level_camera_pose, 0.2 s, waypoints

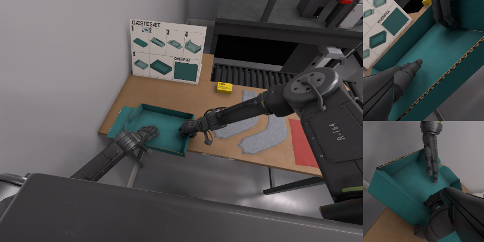R 30 656 313, -3 100 1, -96 -3 29, 22, tips 13 25 104, 17 59 105, 3 60 104, -10 60 102, -23 59 92. L -159 675 281, -3 100 -7, -29 -8 -95, 25, tips 47 -87 62, 22 -120 81, 4 -129 86, -15 -122 82, -34 -103 71. Base. Head 8 59. Camera 1474, 0 86 52, 100 0 0
R508664328497600501404497529022t500500500i500500500m500500500r500500500l500500500 L460669320497600493471492405025t500500500i500500500m500500500r500500500l500500500 B500500500 E500500

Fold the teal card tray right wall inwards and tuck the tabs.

R507664328497600501404497529007t501506499i500499500m500498500r500498499 L460670320497599488471488405010m501515514r500501500
